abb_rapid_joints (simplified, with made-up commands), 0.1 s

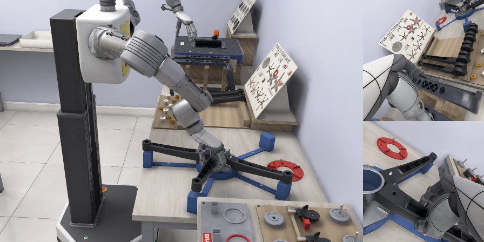R joints 83 84 -116 122 -148 52 -75, 488 -410 875, -2 -4 -100, 95 -33 0, 28, tips 15 28 134, 25 72 135, 7 72 135, -11 72 131. L joints 49 130 -70 115 151 -45 -65, 365 579 1094, 0 0 -100, -77 64 0, 104, tips 9 10 133, 25 -112 135, 6 -113 135, -11 -113 131. Torso joints 760. Base. Camera 380 -1512 1620, 0 89 -46, 100 2 4
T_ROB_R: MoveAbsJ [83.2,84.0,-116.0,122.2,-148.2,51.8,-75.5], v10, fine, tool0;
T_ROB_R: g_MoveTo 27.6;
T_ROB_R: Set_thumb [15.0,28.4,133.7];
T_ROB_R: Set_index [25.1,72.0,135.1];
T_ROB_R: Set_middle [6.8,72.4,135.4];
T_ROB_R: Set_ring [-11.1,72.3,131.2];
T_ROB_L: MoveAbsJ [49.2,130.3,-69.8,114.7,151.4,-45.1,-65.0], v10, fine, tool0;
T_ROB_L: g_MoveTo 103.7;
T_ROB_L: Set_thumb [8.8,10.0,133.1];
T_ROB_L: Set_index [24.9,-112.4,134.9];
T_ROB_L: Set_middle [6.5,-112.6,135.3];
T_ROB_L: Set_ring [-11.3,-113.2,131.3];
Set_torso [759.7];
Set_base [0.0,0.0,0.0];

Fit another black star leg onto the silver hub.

T_ROB_R: MoveAbsJ [81.8,83.2,-115.7,121.7,-149.6,52.0,-74.4], v60, fine, tool0;
T_ROB_R: g_MoveTo 13.0;
T_ROB_R: Set_thumb [18.8,66.2,117.8];
T_ROB_R: Set_index [22.6,50.7,127.7];
T_ROB_R: Set_middle [5.8,61.5,132.0];
T_ROB_R: Set_ring [-11.1,65.4,129.2];
T_ROB_L: MoveAbsJ [49.2,130.4,-69.9,114.7,151.5,-45.1,-65.0], v10, fine, tool0;
T_ROB_L: Set_thumb [8.8,9.9,133.1];
T_ROB_L: Set_index [24.9,-112.5,134.8];
Set_base [0.1,0.0,0.0];
